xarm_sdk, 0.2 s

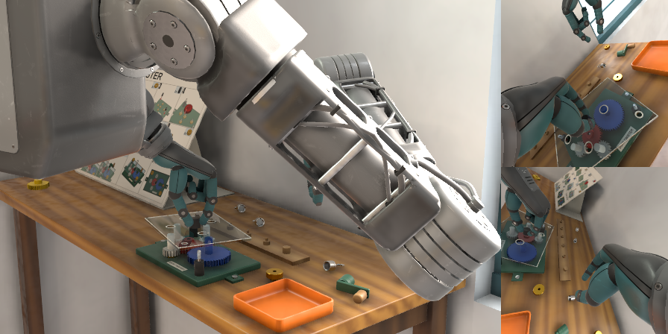R 469 -141 943, 0 0 -100, 77 64 0, 11, tips 15 28 124, 15 66 125, 6 43 74, -10 40 66. L 417 62 880, 2 -1 -100, -77 64 -3, 3, tips 20 -33 124, 18 -58 125, 7 -45 63, -10 -44 56. Base. Camera -546 -700 1278, 80 54 -24, 56 -83 -1
right.set_servo_cartesian([469.1, -141.3, 942.8, -179.8, -0.1, 129.5])
right.set_gripper_position(101)
right.move_thumb(15.2, 28.2, 124.2)
right.move_index(15.0, 66.2, 125.2)
right.move_middle(6.5, 43.0, 73.7)
right.move_ring(-10.0, 40.2, 65.7)
left.set_servo_cartesian([417.3, 62.1, 880.2, -178.5, 0.2, -129.6])
left.set_gripper_position(26)
left.move_thumb(20.0, -33.5, 123.7)
left.move_index(18.0, -58.1, 125.3)
left.move_middle(6.8, -44.6, 63.1)
left.move_ring(-9.9, -43.6, 55.7)
base.move(0.0, 0.0, 0.0)

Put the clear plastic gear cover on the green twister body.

right.set_servo_cartesian([469.2, -141.6, 942.6, -179.8, -0.1, 129.5])
right.move_thumb(14.6, 28.1, 124.9)
right.move_index(14.8, 66.5, 125.6)
right.move_middle(6.4, 43.3, 73.3)
right.move_ring(-9.9, 40.4, 65.3)
left.set_servo_cartesian([417.3, 62.1, 886.2, -178.5, 0.2, -129.6])
left.set_gripper_position(0)
left.move_thumb(21.1, -52.5, 116.7)
left.move_index(19.6, -38.5, 116.9)
left.move_middle(6.8, -44.7, 63.1)
